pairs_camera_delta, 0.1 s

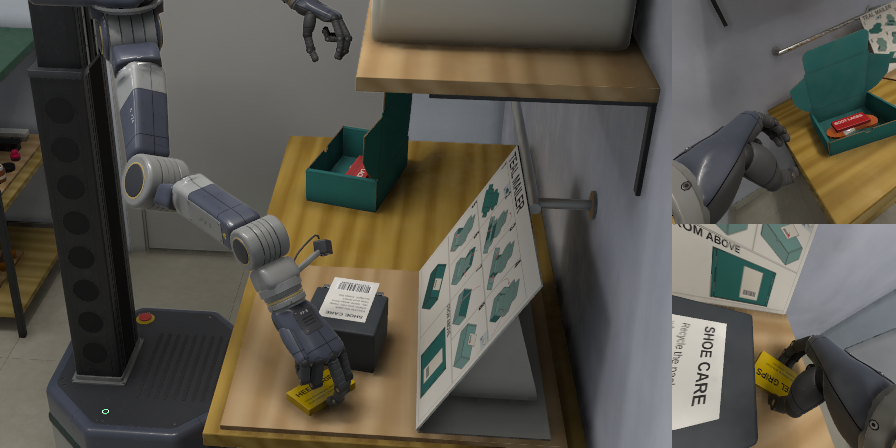R -23 242 1483, -1 86 51, 69 37 -62, 50, tips 15 14 124, 24 79 125, 6 79 125, -10 41 62, -21 40 56. L -21 -382 2222, 9 99 14, -95 5 31, 40, tips 15 -20 124, 24 -74 125, 6 -74 125, -10 -41 66, -21 -39 59. Base. Camera 985, 1 -86 -50

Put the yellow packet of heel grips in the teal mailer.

R: position x=+0 y=-20 z=-12 rotation rx=+0.2 ry=+0.0 rz=+0.1 grip=-15 thumb thumb_x=+0 thumb_y=+3 thumb_z=+0 index index_x=+0 index_y=-2 index_z=+0 middle middle_x=+0 middle_y=-2 middle_z=+0 ring ring_x=+0 ring_y=+0 ring_z=+0 little little_x=+0 little_y=+0 little_z=+0 | L: position x=+0 y=+0 z=+0 grip=+1 thumb thumb_x=+0 thumb_y=+0 thumb_z=+0 index index_x=+0 index_y=+0 index_z=+0 middle middle_x=+0 middle_y=-1 middle_z=+0 little little_x=+0 little_y=+0 little_z=+0 | base forward=+0 left=+0 turn_left=+0.0
